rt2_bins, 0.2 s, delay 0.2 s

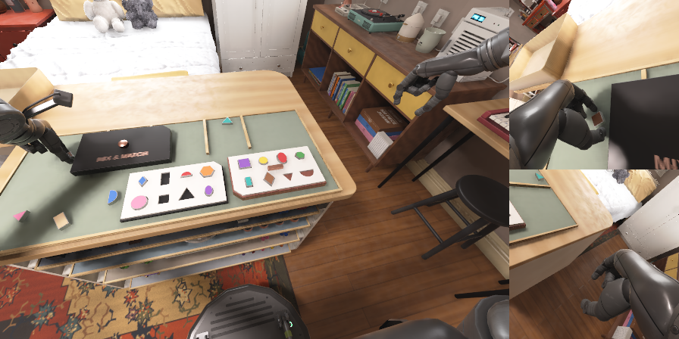R 475 -497 146, -1 0 -100, 90 43 -1, 24, tips 15 20 124, 15 74 126, 6 43 74, -10 40 66, -22 39 60. L 582 379 24, 0 0 -100, -85 -52 0, 18, tips 15 -24 124, 15 -70 126, 7 -43 74, -10 -40 66, -21 -39 59. Base. Camera 151 -19 417, 58 -16 -80, -22 -98 3

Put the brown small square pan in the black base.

0 128 128 128 128 128 128 190 128 128 128 128 128 128 128 128 128 128 128 128 128 128 128 128 128 128 128 128 128 230 128 128 128 128 129 127 128 128 128 128 128 128 128 128 128 128 128 128
